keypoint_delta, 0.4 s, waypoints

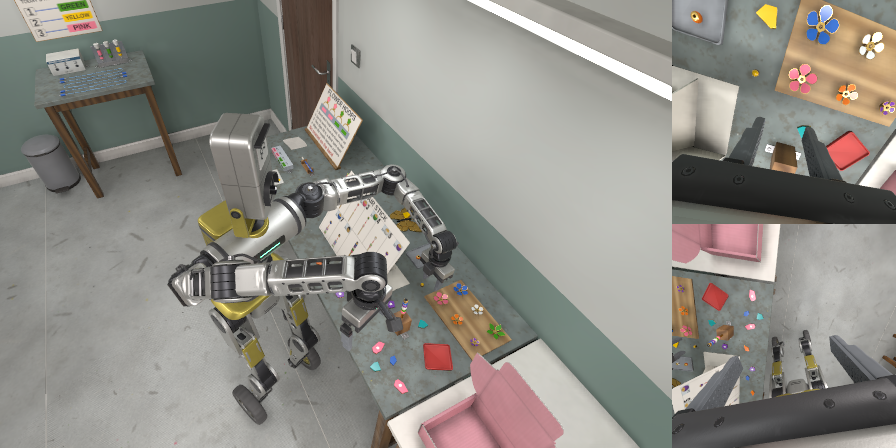R 67 830 459, 0 100 0, -68 0 -73, 110. L 331 1151 809, 0 100 1, 51 1 -86, 48. Base. Camera 1296, 0 73 68, 100 0 0

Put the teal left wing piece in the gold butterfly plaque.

R500500500 L483535424501499499501499499 B500500500
